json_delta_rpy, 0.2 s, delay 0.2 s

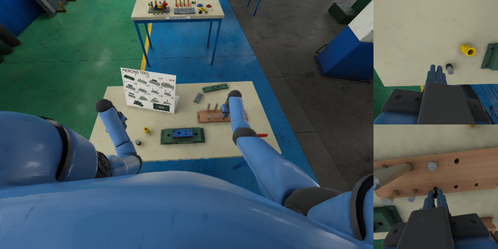R 643 -195 65, 0 0 -100, 29 -96 0, 11. L 395 479 145, 0 0 -100, -2 -100 0, 5. Base. Camera 94 10 875, 46 8 -88, 16 -99 0

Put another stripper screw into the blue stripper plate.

{"right": {"position": {"x": -17.4, "y": 13.8, "z": 13.9}, "rotation": {"roll": 0.0, "pitch": -0.1, "yaw": 13.2}, "grip": 0.06}, "left": {"grip": 0.08}}
